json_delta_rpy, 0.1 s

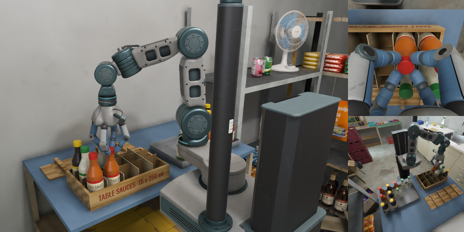R 368 243 188, 1 1 -100, 70 72 1, 28, tips 0 -24 155, 24 0 155, 0 23 155, -23 0 155. Base. Camera -469 641 613, 73 -60 -32, -63 -78 1

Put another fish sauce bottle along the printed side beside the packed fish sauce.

{"arm": {"position": {"x": 0.6, "y": -5.6, "z": 14.8}, "grip": 0.20, "thumb": {"thumb_x": 0.0, "thumb_y": -1.2, "thumb_z": 0.6}, "index": {"index_x": 1.4, "index_y": 0.0, "index_z": 0.6}}}
